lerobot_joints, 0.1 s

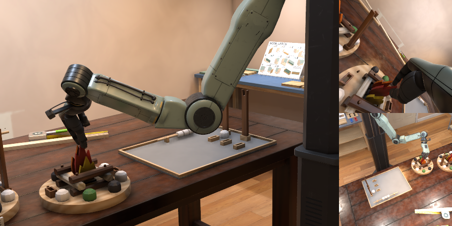R joints -49 23 92 -45 -100 41, 552 315 1083, 3 -30 -95, 97 -20 10, 3, tips 19 41 148, 22 73 150, 8 54 77, -14 49 73. Torso joints 831. Base. Camera -618 1059 1504, 70 -67 -25, -70 -71 -5
{"j1.pos": -49.0, "j2.pos": 22.8, "j3.pos": 92.1, "j4.pos": -45.4, "j5.pos": -100.3, "j6.pos": 41.4, "grip.pos": 3, "thumb_x.pos": 19.2, "thumb_y.pos": 41.1, "thumb_z.pos": 148.5, "index_x.pos": 21.7, "index_y.pos": 72.6, "index_z.pos": 150.0, "middle_x.pos": 8.4, "middle_y.pos": 53.9, "middle_z.pos": 76.8, "ring_x.pos": -13.7, "ring_y.pos": 48.6, "ring_z.pos": 72.5, "t1.pos": 831.5, "forward.pos": 0.0, "left.pos": 0.0, "turn_left.pos": 0.0}

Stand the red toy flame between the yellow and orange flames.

{"j1.pos": -49.0, "j2.pos": 23.7, "j3.pos": 93.8, "j4.pos": -45.8, "j5.pos": -102.2, "j6.pos": 39.4, "grip.pos": 3, "thumb_x.pos": 20.2, "thumb_y.pos": 40.1, "thumb_z.pos": 148.5, "index_x.pos": 21.3, "index_y.pos": 72.7, "index_z.pos": 150.1, "middle_x.pos": 8.4, "middle_y.pos": 53.9, "middle_z.pos": 78.8, "ring_x.pos": -13.7, "ring_y.pos": 48.6, "ring_z.pos": 75.5, "t1.pos": 831.5, "forward.pos": 0.0, "left.pos": 0.0, "turn_left.pos": 0.0}
